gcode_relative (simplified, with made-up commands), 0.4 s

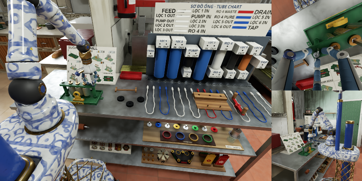R 432 -69 132, 0 -1 -100, 80 60 0, 31, tips 0 -24 146, 21 11 146, -19 13 146. Base. Camera -315 -447 649, 80 9 -59, 11 -99 0

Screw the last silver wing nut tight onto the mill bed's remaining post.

G91 G1 X0.0 Y-0.4 Z4.7 A0.0 B0.0 C0.0 S36.1
M100 (thumb) 0.0 -2.3 0.6
M100 (index) 1.5 2.1 1.0
